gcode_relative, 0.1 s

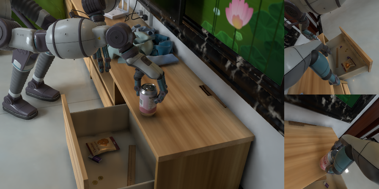R 860 -237 457, 1 0 -100, 100 0 1, 57, tips 21 16 153, 30 93 155, 5 93 154. L 554 -103 458, 0 1 -100, -75 66 0, 108, tips 21 6 153, 30 -122 155, 5 -123 155. Camera 1275 -1204 1129, -35 77 -54, 90 44 3

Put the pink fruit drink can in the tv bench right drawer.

T1 G91 G1 X-9.1 Y-10.8 Z10.3 A0.0 B-0.1 C-1.8 S42.3
T2 G91 G1 X0.0 Y-0.1 Z0.0 A0.0 B0.0 C0.0 S108.9
